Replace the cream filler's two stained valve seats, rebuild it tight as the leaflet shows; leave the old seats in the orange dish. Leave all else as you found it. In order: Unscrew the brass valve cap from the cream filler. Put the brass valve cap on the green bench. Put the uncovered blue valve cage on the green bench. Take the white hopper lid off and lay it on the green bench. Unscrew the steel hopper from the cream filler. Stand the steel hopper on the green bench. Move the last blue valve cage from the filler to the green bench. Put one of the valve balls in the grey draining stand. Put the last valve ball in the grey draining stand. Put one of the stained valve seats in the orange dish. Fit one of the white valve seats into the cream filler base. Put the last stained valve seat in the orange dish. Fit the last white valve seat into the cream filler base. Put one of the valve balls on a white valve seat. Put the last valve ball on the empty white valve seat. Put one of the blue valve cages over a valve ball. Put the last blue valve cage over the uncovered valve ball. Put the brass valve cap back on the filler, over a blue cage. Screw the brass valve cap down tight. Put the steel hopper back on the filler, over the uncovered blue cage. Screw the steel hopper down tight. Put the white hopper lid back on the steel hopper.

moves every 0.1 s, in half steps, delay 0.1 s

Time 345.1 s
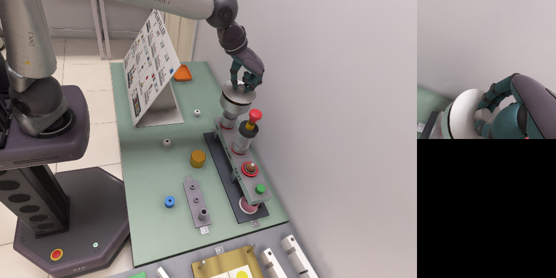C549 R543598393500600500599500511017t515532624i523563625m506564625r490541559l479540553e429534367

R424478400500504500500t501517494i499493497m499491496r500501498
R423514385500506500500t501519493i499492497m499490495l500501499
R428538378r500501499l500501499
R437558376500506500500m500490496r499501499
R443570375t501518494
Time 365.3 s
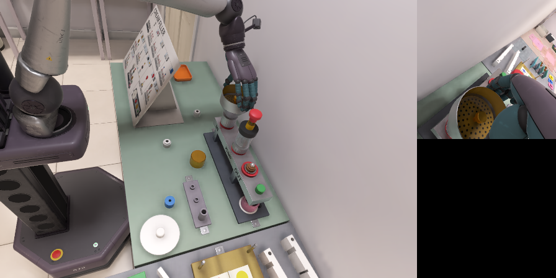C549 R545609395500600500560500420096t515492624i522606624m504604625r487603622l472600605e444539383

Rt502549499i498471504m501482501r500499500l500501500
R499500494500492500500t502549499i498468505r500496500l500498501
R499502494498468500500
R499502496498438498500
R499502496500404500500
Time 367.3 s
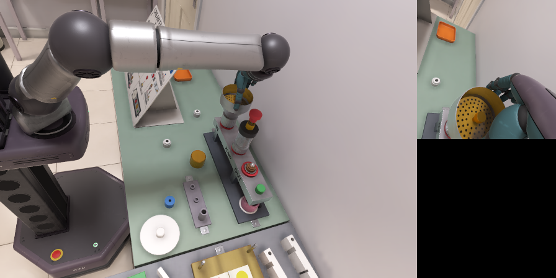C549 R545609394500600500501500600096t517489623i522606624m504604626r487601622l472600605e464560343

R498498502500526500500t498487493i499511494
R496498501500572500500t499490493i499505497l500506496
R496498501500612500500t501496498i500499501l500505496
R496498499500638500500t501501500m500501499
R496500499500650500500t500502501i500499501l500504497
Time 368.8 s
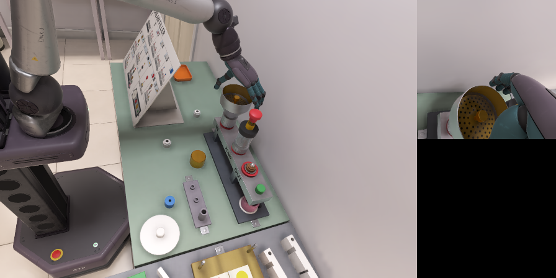C549 R544610394498600501589502454096t515479618i521614619m504615620r487616617l472612597e438536378

R500496498496578497500t500511506i500488506m500489505r500488505l500490507
Rm500489505r500487504l500486509
R498498500498498500500t500510504i500490504m500489503r500488502
R498498500500454500500t500510502i500498501l500497502
R496498499500412500500t500498499i500502499m501500500r500498500
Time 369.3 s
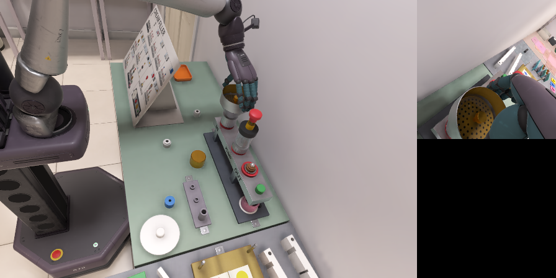C549 R545609394500600500565500424096t515489623i521604624m503603625r487601622l472598606e442538382

R496498499500384500500t500515503i500493502m501496501
R498498500500374500500t500534503i499481504m501489501
R498500500500376498500t501550500i499473505m500484501
R500500498500380498500i499473504m500483500
R500500498500382498500t503551499i499469505m501479500r500497500l500498501e508508416
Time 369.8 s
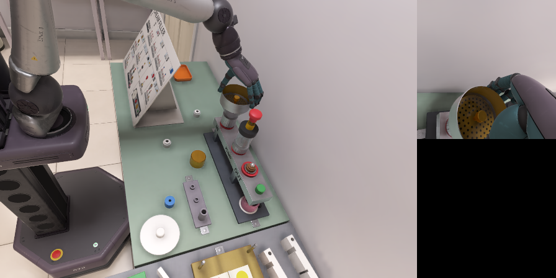C549 R544609395499600500599501487096t514493624i521605624m503604625r487600621l472599605e434535372

R502502498500384498500
R500502498502378498500
R500502498502366498500m501481499
R500502500504354499500
R500502500504346499500
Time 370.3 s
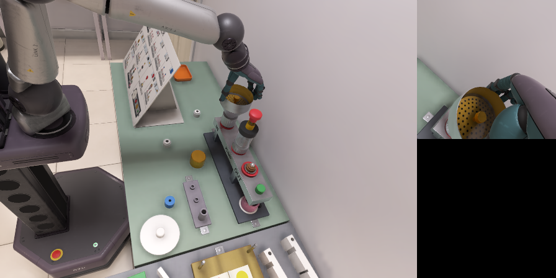C549 R544609394499600498578502563096t514491624i521604625m503602626r487598621l472597606e443541352

R500502498504352501500
R500502498504368501500i499472504m501484500
R498502498502396500500t501530503i499485503m500491500
R498502500502432500500t499502500i500499500m500499500
R498502500502462500500t498498499i500502499m500502500r500502500l500502499
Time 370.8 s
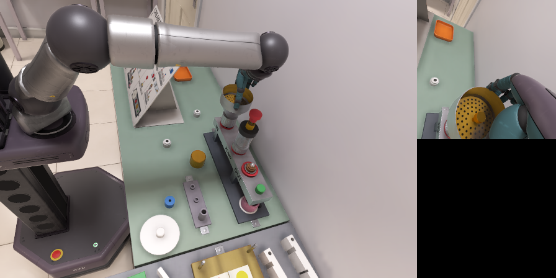C549 R545609394500600500502500600096t516491624i522604625m503602625r487597621l472597606e464558344

Rt498496498i500504498m500504500r500505500l500503498
Rt498493497i499509495m500510497r500514498l500510495
Rt499487493i499512493m500513494r500517495l500514491
Rt500491495i500507496m501509495
Rt501496498
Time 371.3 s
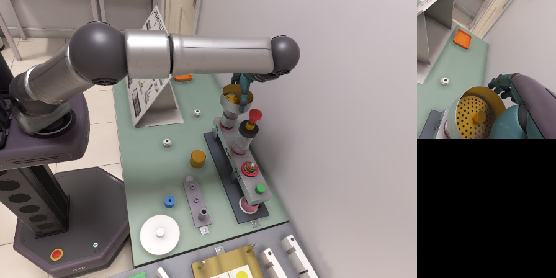C549 R545609394500600500491500600096t514480619i521614619m503613621r487612619l473606601e466560344

Rt502500500
R498498500500512500500l499504497e493496493
R498498500500536500500t502500500
R498498502500570500500t499500500
R496498501500606500500
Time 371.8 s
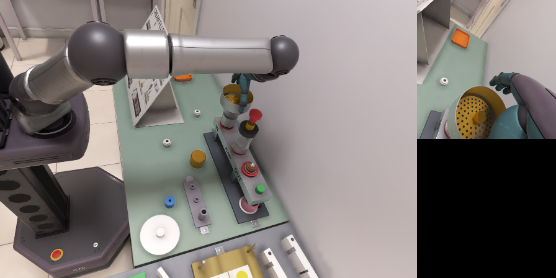C549 R545609394500600500500500600096t517478618i521615619m504615620r487616617l472611598e462558343

R496498501500632500500
R496500499500648500500
R496500497500650500500
R498500498500642498500
R498496498500634498500
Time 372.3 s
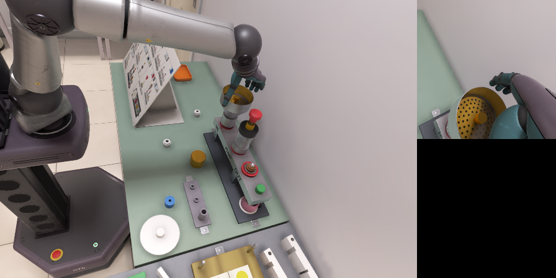C549 R544610395498600499576502565096t515479618i521615619m504615620r487616617l472611597e441539356

R498494498501624496500
R498492500499620496500
R498492500499620496500
R500492500499624496500
R500494498498630498500e534514564
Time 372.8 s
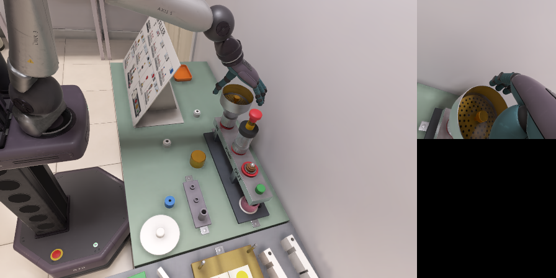C549 R544610395498600501599502488096t515479618i521615619m504615620r487616617l472611597e435535374

R500494498496624497500
R500496498496612497500t500504502i500497502m500497502r501496502l500495503
R500494498496584497500t500513506i500489506m500489505r501487505l500486509
R498496500496552499500i500489506m500489505
R498496500498506500500t500511504i500488504m500489503r500489503l500495503
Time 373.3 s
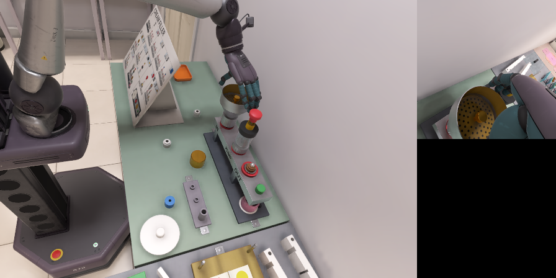C549 R545609394500600501567501425096t515485622i521609622m504609623r488608620l472601604e443539383

R498498498498462500500t500510502i500489502m500491501r500493501l500498501
R498500498500420500500t500497499i500501499m500499500r500494500
R496498497500390500500t500512503i500497502m500496501r500499500l500501499
R496498499500376500500t500533504i499488504m500492502
R496498499500374498500t501552500i499474505m500485501
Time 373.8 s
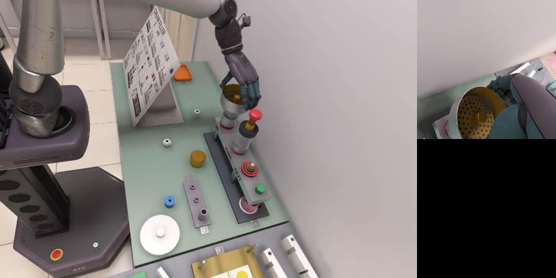C549 R545609394499600501588501452096t515490624i522606624m504603625r488599621l472597606e436536377

R498500498500378498500i499472504
R500502498500382498500t501552499i499468505m501481499r500496500l499500500e505506420
R500502498500382498500
R500504498500380498500
R500502498502368498500t503554499r500493501
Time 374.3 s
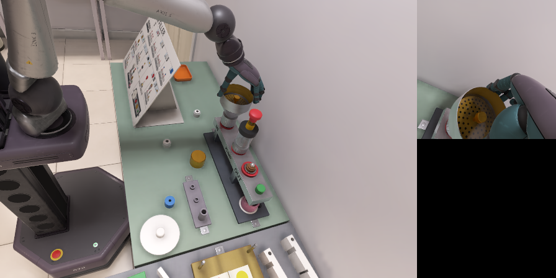C549 R544609395499600499596501530096t514491624i522604625m503601625r488598621l473594607e437537362

R498502498502356498500
R498502498502346500500
R498502498502348500500t502536504i499482504m501490500r500497500l500502499
R499502496502364500500t500509502i500497501m500498500r500501500l500501500
R499502496502390500500t499499499i500503499m500503500r500503500
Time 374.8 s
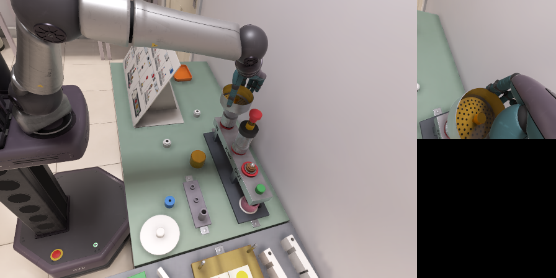C549 R545608395500600499533501594096t515488623i522603625m503599625r487595622l473594607e456552344

R499502496502426500500t498498498i500505498m500505500r500505500l500504498
R498502498502464500500t498494497i500508497m500510498r500510500l500507497
R496500497500510502500t498489494i500512493m500513495r500518495l500517490
R496498499500554502500t501493496i500513491
R496498501500598502500t501497498i499506496r500509495e410428503
